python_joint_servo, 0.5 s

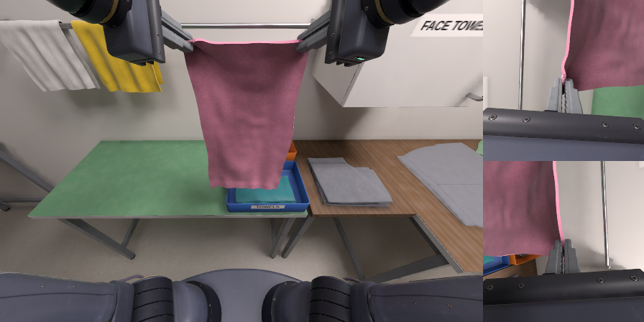R joints -65 -5 -11 68 -38 73 -62, 397 -112 570, 82 33 -47, 50 -1 87, 3. L joints -67 -4 -13 67 -37 73 -63, 399 100 571, 81 -34 -47, -50 1 -87, 4. Torso joints 387. Base. Head 0 45. Camera 52 -1 623, 71 0 -71, 0 -100 0
right.servo_j([-1.134, -0.090, -0.199, 1.180, -0.655, 1.280, -1.086])
right.gripper.move(0.003)
left.servo_j([-1.163, -0.072, -0.227, 1.172, -0.639, 1.268, -1.098])
left.gripper.move(0.004)
torso.move(0.387)
base.move(0.000, 0.000, 0.000)
head.move(0.001, 0.786)

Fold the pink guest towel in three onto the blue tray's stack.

right.servo_j([-1.135, -0.086, -0.197, 1.177, -0.656, 1.282, -1.084])
right.gripper.move(0.000)
left.servo_j([-1.161, -0.076, -0.229, 1.174, -0.636, 1.269, -1.101])
left.gripper.move(0.000)
base.move(-0.002, -0.099, -0.009)
